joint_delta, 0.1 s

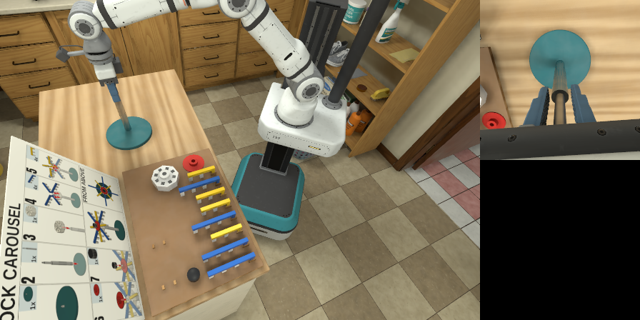R joints 61 39 67 0 74 167, 372 -568 1061, 0 0 -100, -75 -66 0, 29. Torso joints 494. Base. Camera 892 -51 1605, -60 -10 -80, -28 96 9

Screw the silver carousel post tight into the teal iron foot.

R500500500500500499503 B500500500
